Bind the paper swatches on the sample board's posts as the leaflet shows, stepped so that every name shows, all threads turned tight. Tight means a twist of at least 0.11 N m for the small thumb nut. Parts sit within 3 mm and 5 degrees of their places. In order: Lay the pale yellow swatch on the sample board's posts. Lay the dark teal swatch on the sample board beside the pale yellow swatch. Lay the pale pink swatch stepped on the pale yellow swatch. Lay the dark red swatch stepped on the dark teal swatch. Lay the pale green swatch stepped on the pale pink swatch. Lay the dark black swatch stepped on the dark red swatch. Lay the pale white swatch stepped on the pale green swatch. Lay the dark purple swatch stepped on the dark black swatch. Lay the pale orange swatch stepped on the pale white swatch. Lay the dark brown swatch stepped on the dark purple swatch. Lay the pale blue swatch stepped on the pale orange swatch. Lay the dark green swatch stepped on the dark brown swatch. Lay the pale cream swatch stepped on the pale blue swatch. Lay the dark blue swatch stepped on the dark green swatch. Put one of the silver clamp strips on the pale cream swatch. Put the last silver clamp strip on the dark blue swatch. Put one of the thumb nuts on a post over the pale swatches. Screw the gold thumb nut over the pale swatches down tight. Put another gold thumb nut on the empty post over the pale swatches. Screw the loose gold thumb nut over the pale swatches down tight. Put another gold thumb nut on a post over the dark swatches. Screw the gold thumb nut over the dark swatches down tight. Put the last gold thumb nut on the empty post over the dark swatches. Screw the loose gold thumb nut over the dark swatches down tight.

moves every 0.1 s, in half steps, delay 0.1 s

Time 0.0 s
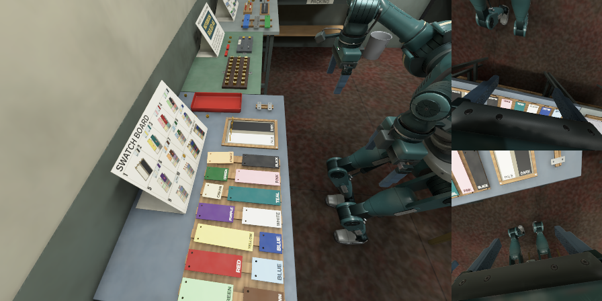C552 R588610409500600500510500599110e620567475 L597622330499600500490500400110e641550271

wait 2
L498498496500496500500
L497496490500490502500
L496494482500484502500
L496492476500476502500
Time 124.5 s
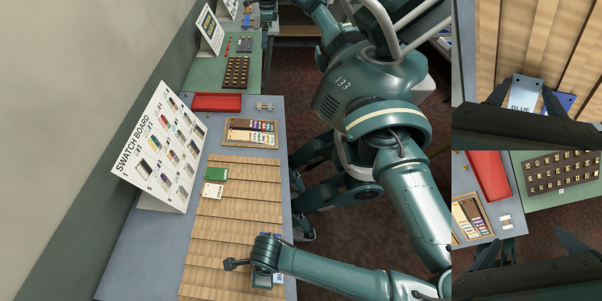C552 R537610489500600500512500599110e595588521 L517674274500600500512500599058e585596253

hold
L498496500
L498482500
L500466502e510504497
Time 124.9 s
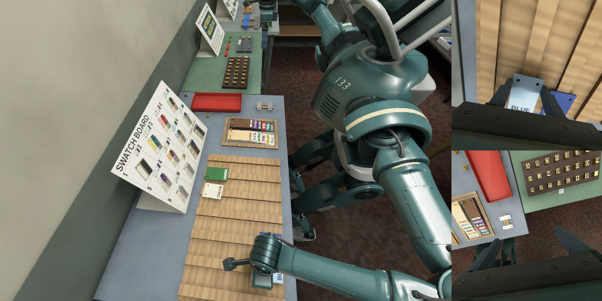C552 R537610489500600500512500599110e595588521 L517673274500600500512500599057e586596253

L500448516
L497440534500500500500
L493460564
L491486592
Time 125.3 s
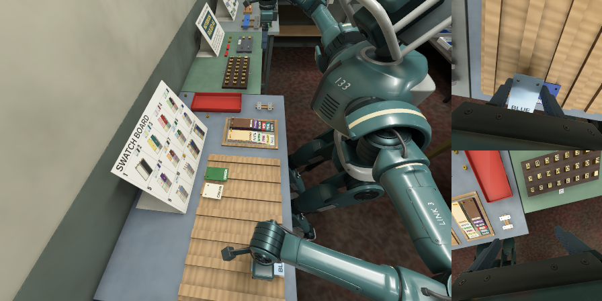C552 R537610489500600500512500599110e595588521 L516662282500600500512500599057e585597253

L489500603
L489502603
L489502603
L489502603e416512522
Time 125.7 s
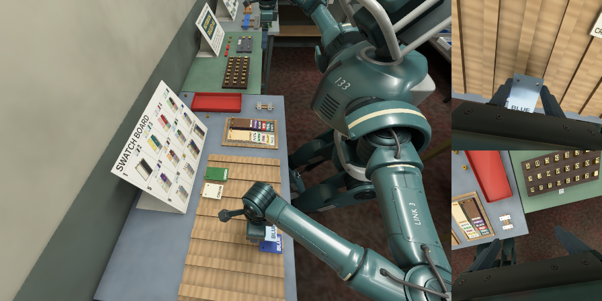C552 R537610489500600500512500599110e595588521 L514662305500600500511500599057e570601256

L489504603
L489502603
L491504604500500500500
L489502603
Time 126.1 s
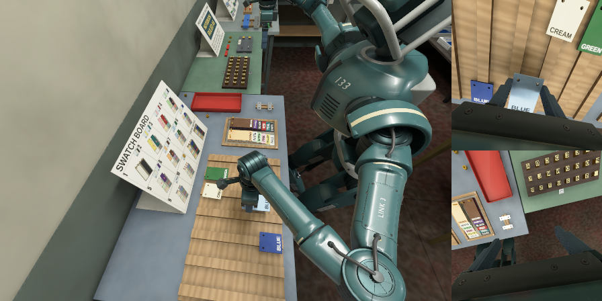C552 R537610489500600500512500599110e595588521 L512663328500600500511500599057e550604264

L489502603
L489502603
L489502603e424510576
L489502602e429504585
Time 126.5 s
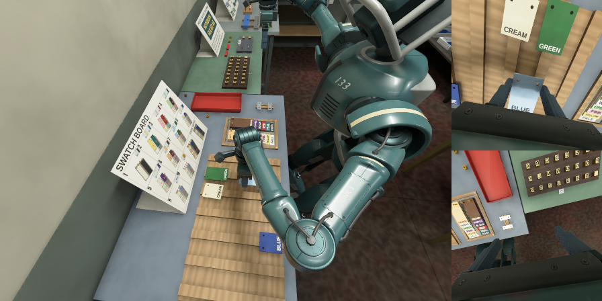C552 R537610489500600500512500599110e595588521 L509663352500600500511500599057e531608280

L489502603
L489502603
L489500603
L489502603
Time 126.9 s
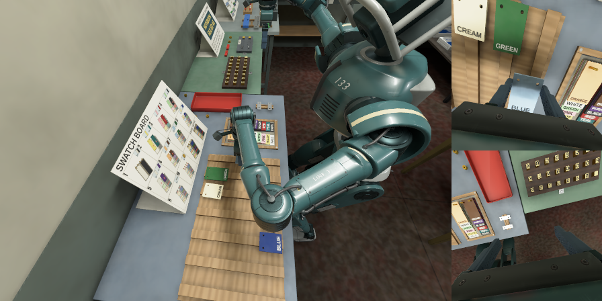C552 R537610489500600500512500599110e595588521 L507664375501600500511500599057e519609301

L489502603
L489502602
L488502593
L490502581500500502500
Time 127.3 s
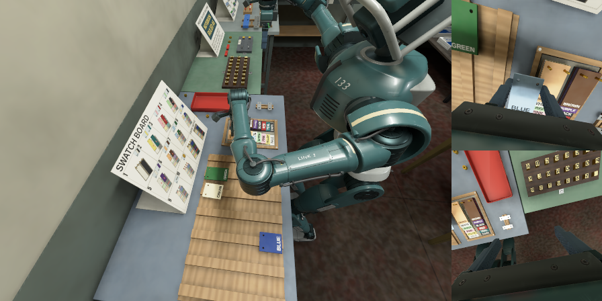C552 R537610489500600500512500599110e595588521 L504664397501600500511500599057e513611322

L493500562
L496500542
L497500520
hold
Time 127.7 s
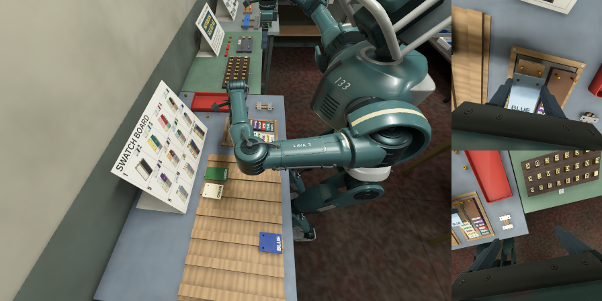C552 R537610489500600500512500599110e595588521 L504664407500600500511500599057e513610332

hold
hold
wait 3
L498502502
L494502501
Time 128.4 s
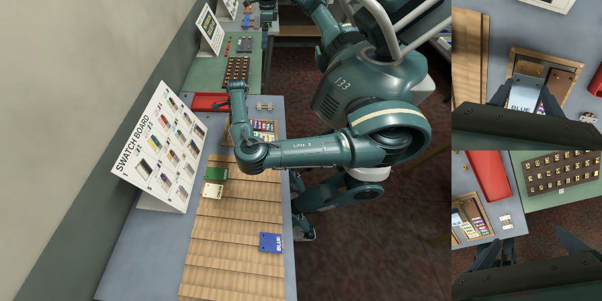C552 R537610489500600500512500599110e595588521 L503665407500600500511500599057e513610332

L492502501
L490502501
L490502501
L490504501
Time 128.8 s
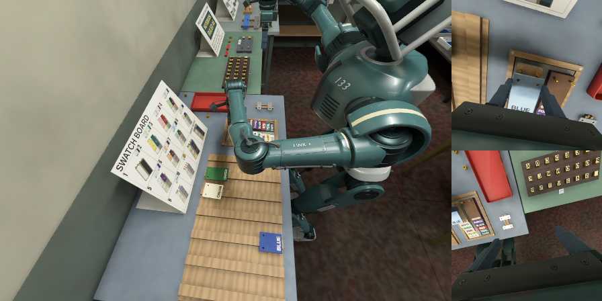C552 R537610489500600500512500599110e595588521 L501665407500600500511500599057e513610333

L492504503
L492504503
L492504501
L496506499
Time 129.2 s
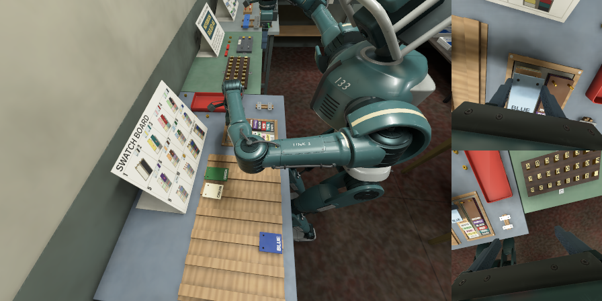C552 R537610489500600500512500599110e595588521 L499666407500600500511500599057e513611334

L500508500
L500510500
L500510500
L500510500
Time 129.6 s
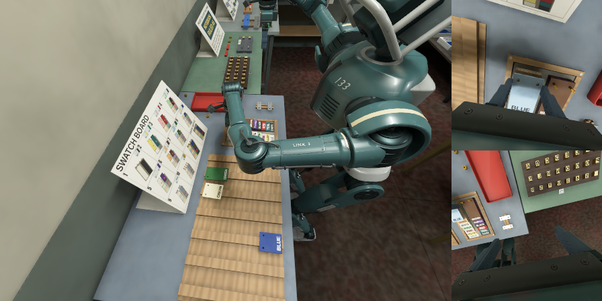C552 R537610489500600500512500599110e595588521 L499668407500600500511500599057e513612334

L498508500
L496504499
L498500500
L504500499
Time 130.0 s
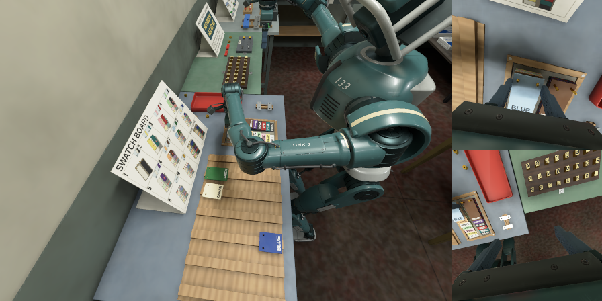C552 R537610489500600500512500599110e595588521 L499669407500600500511500599057e513612334

hold
L501500496
L498502498
L499502504
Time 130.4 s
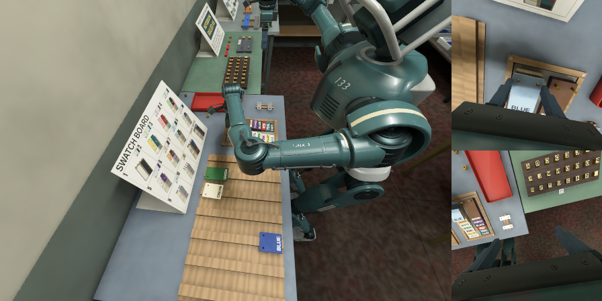C552 R537610489500600500512500599110e595588521 L499669407500600500511500599057e513612333

L499502506
L500502502
L500504500
L500508500
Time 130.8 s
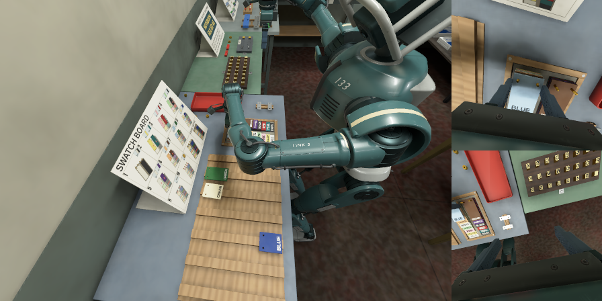C552 R537610489500600500512500599110e595588521 L499670407500600500511500599057e513613334

L500510500
L500510500
L500506500
L500502500
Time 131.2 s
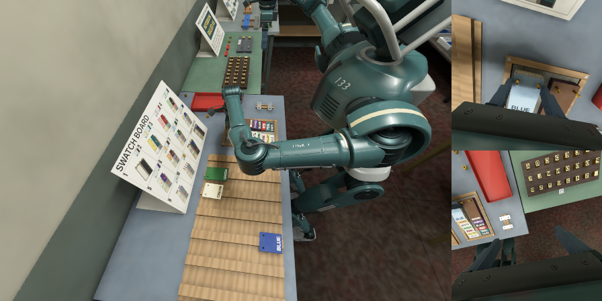C552 R537610489500600500512500599110e595588521 L499672407500600500511500599057e513614334

hold
hold
L500500500500500500510
L500500500500500500509
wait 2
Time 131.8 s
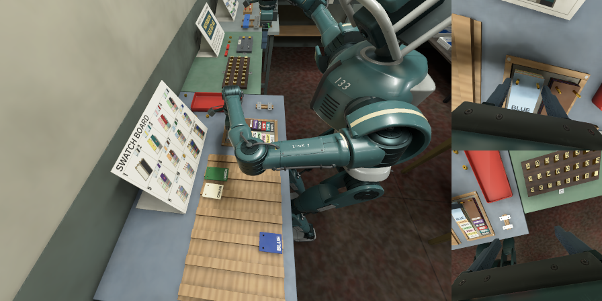C552 R537610489500600500512500599110e595588521 L499672407500600500511500599066e513614334

L500496500
L500490500
L500480500
L500474500
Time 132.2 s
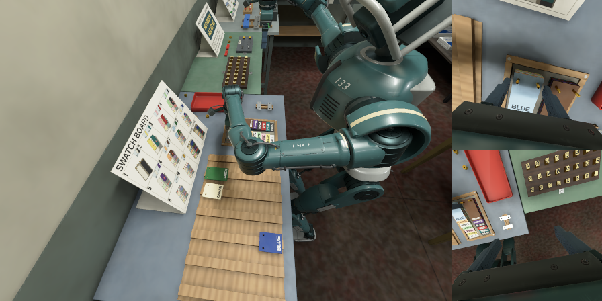C552 R537610489500600500512500599110e595588521 L499670407500600500511500599066e513612334

L496466489
L488456472
L477464450
L468488429500502500500
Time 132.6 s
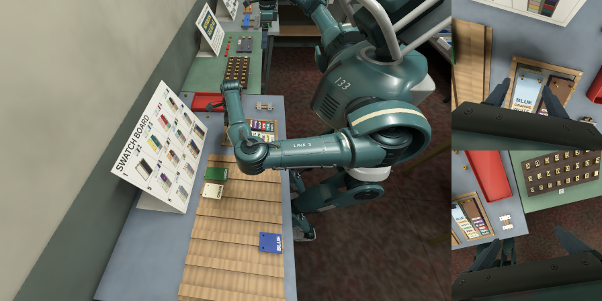C552 R537610489500600500512500599110e595588521 L497662403500600500511500599066e512608328

L464504418
L464508416
L464508416
L462508416
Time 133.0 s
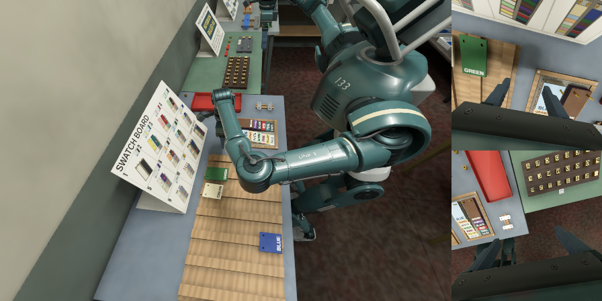C552 R537610489500600500512500599110e595588521 L489662385500600500512500599066e514608312

L462508416
L462508416
L465508422
L471512433
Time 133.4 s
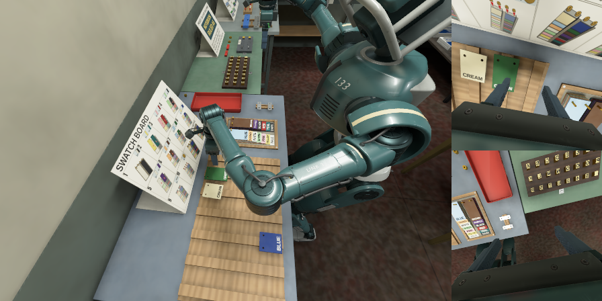C552 R537610489500600500512500599110e595588521 L481664366500600500512500599066e519608300

L480518455
L489524478500500500500
L497522493
hold
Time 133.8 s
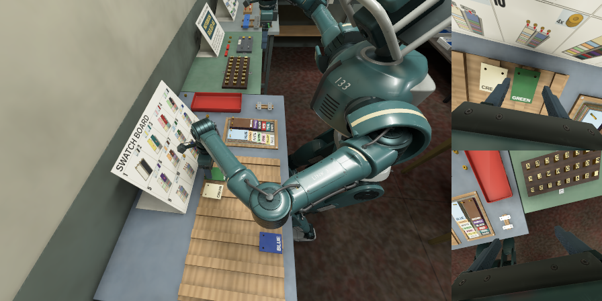C552 R537610489500600500512500599110e595588521 L477669358500600500512500599066e520610297

hold
hold
hold
hold
L498512500
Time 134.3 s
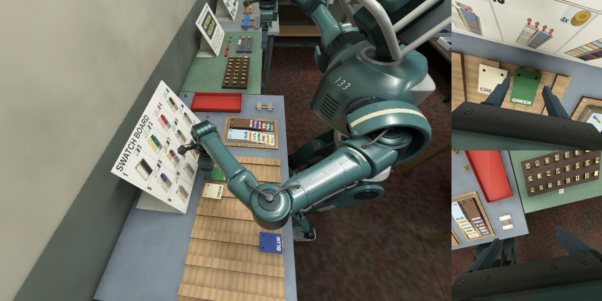C552 R537610489500600500512500599110e595588521 L477669358500600500512500599066e521610297

L498522500
L498526500
L498522500500498500500
L498514500
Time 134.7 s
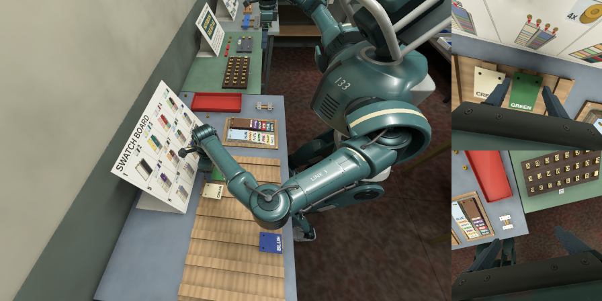C552 R537610489500600500512500599110e595588521 L477674358500600500512500599066e521612297

hold
hold
L500498500500500500480
hold
hold
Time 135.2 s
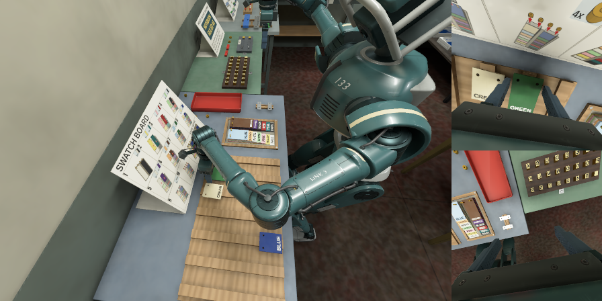C552 R537610489500600500512500599110e595588521 L477674358500600500511500599061e521613297

hold
L500498500
L500484500
L502466502
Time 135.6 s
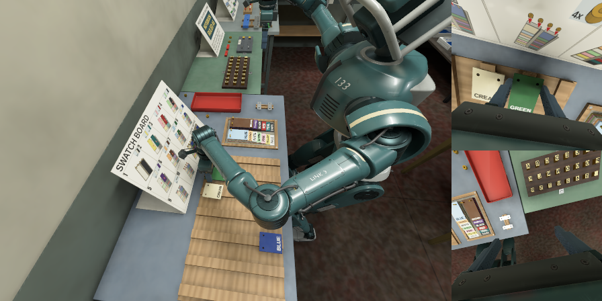C552 R537610489500600500512500599110e595588521 L477673358500600500511500599057e520612297

L506446513
L512440530
L524460558
L536488584
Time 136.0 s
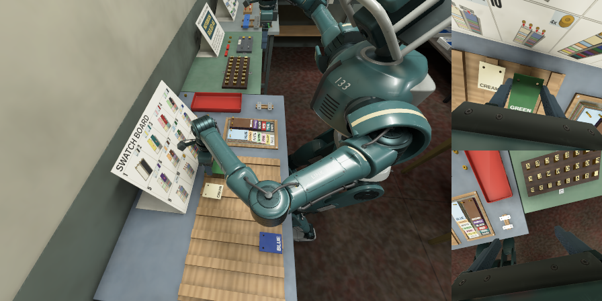C552 R537610489500600500512500599110e595588521 L479663363500600500511500599057e518608301

L541502595e476498565
L541504595
L541504595
L541506595
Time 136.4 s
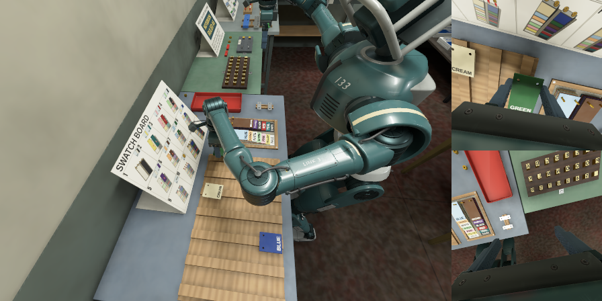C552 R537610489500600500512500599110e595588521 L488663384500600500511500599057e514608315

L539504595
L539504595
L539504595
L539504595
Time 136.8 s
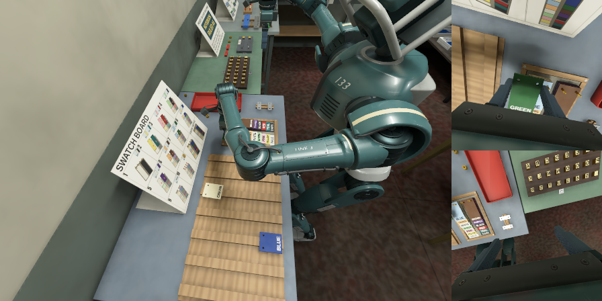C552 R537610489500600500512500599110e595588521 L496664405500600500511500599057e513609334

L536504586
L531504575
L524502556
L517500539
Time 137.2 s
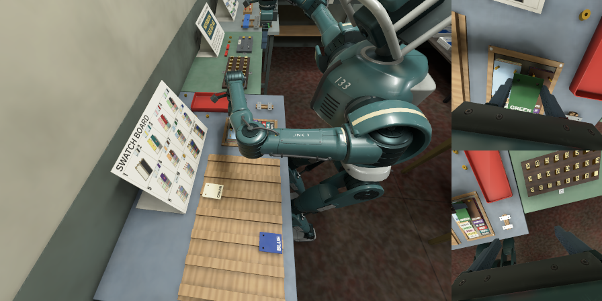C552 R537610489500600500512500599110e595588521 L504664423501600500511500599057e515610349

L507500519
hold
L500500500
hold
hold
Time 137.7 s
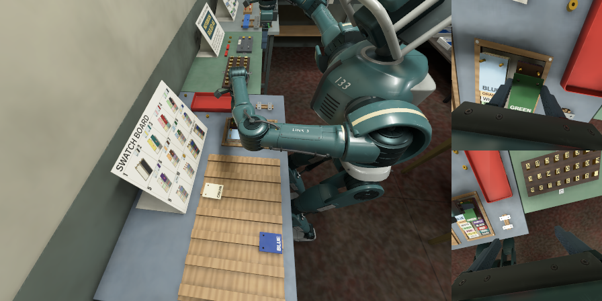C552 R537610489500600500512500599110e595588521 L505665426500600500511500599057e515610352

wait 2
L498500500
L494502501
L490504501
L490504501
L490504503
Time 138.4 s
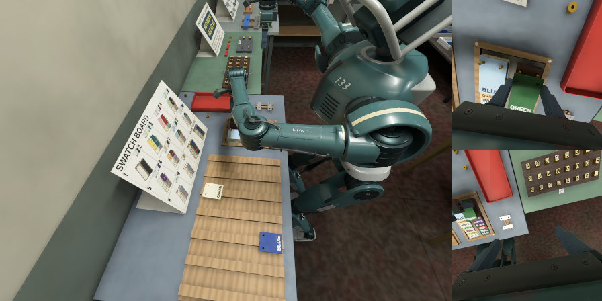C552 R537610489500600500512500599110e595588521 L503665426501600500511500599057e516610352

L490502503500500502500
L490504501
L492506501
L496510499
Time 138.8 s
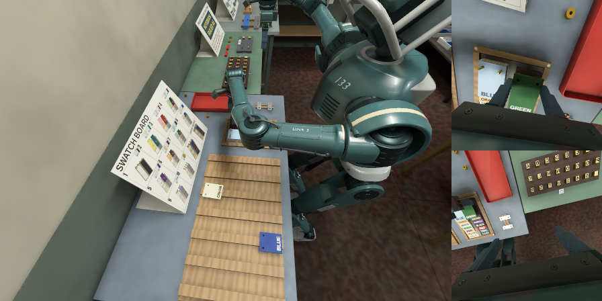C552 R537610489500600500512500599110e595588521 L501666427500600500511500599057e516610353

L498510500
L500510500
L500512500
L498508500
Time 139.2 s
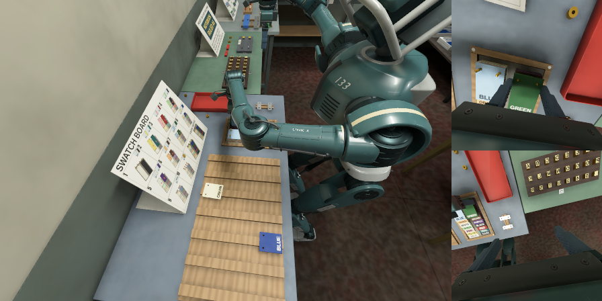C552 R537610489500600500512500599110e595588521 L501669427500600500511500599057e516611353

L496502501
L498500502
L504500501
L506500499
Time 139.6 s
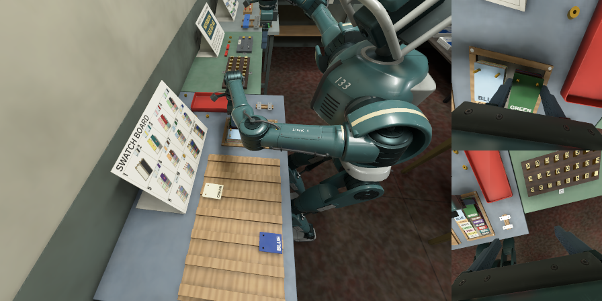C552 R537610489500600500512500599110e595588521 L501669427500600500511500599057e516611353

L501500496
L498502498500500498500
L499502504
hold
